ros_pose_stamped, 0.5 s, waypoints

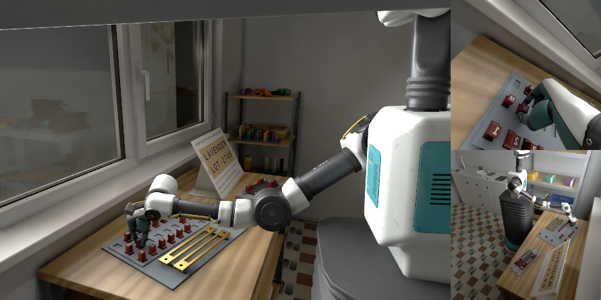R 700 -140 34, 0 0 -100, 93 -36 0, 6, tips 15 30 124, 16 58 126, 7 43 70, -10 41 62, -22 40 56. Base. Camera 254 582 544, 22 -94 -25, -97 -23 2
pose: {position: {x: 0.7001, y: -0.1399, z: 0.0339}, orientation: {x: -0.826, y: -0.564, z: 0.001, w: 0.001}}
gripper: {position: 0.0056}
thumb: {thumb_x: 0.0152, thumb_y: 0.0299, thumb_z: 0.1240}
index: {index_x: 0.0162, index_y: 0.0576, index_z: 0.1263}
middle: {middle_x: 0.0066, middle_y: 0.0434, middle_z: 0.0696}
ring: {ring_x: -0.0098, ring_y: 0.0406, ring_z: 0.0619}
little: {little_x: -0.0216, little_y: 0.0402, little_z: 0.0564}
base: {forward: 0.0000, left: 0.0000, turn_left: 0.000}

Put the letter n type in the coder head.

pose: {position: {x: 0.6967, y: -0.1469, z: 0.0758}, orientation: {x: -0.826, y: -0.564, z: -0.001, w: 0.001}}
gripper: {position: 0.0000}
thumb: {thumb_x: 0.0158, thumb_y: 0.0341, thumb_z: 0.1230}
index: {index_x: 0.0168, index_y: 0.0530, index_z: 0.1250}
middle: {middle_x: 0.0066, middle_y: 0.0433, middle_z: 0.0694}
ring: {ring_x: -0.0098, ring_y: 0.0406, ring_z: 0.0616}
little: {little_x: -0.0214, little_y: 0.0402, little_z: 0.0564}
base: {forward: 0.0002, left: 0.0003, turn_left: 0.000}
